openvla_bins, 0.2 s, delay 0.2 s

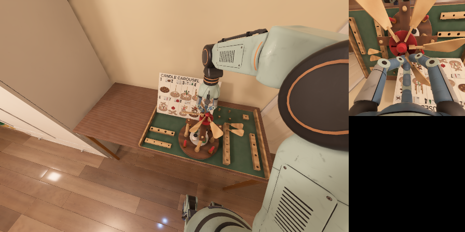R 157 -34 582, 6 70 71, -69 -48 54, 1, tips 0 -7 146, 11 7 146, -6 3 146. Base. Camera 743, 0 -59 -81

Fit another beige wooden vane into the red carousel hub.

128 130 130 133 130 132 0 128 126 129 130 129 129 126 129 129 128 128 128
